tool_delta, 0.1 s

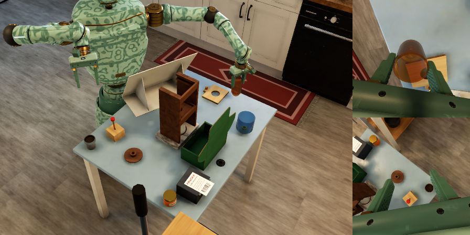R -361 951 1120, 14 84 -52, -97 0 -26, 67. L 361 1275 1514, 0 100 -1, -89 0 -47, 57. Base. Camera 1402, 1 72 70, 100 -1 0

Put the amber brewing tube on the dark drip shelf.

R500500500 L489516461500500498490 B500500500
